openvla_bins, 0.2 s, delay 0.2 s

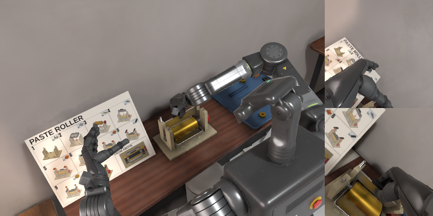R 71 32 1239, 10 65 75, -66 -52 55, 2, tips 15 39 124, 21 57 126, 4 54 125, -12 51 121, -28 51 110. L -158 82 870, 51 -68 53, 85 31 -42, 96, tips 15 12 123, 21 -106 124, 4 -106 125, -13 -107 122, -28 -104 102. Base. Camera 1002, -11 -71 -69

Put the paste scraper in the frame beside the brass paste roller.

129 131 131 128 128 128 0 128 128 128 128 128 128 128 128 128 128 128 128 128 128 128 128 128 128 128 128 128 255 128 128 128 128 128 128 128 128 128 128 128 128 128 128 128 128 128 128
